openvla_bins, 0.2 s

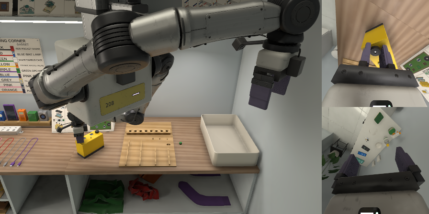R 242 -28 532, -2 88 47, 69 -33 64, 94. L -468 188 1382, -2 88 47, -28 -45 84, 25. Base. Camera 944, 2 -88 -47

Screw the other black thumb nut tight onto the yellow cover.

128 128 128 128 128 128 255 128 128 128 128 128 128 108 128 128 128
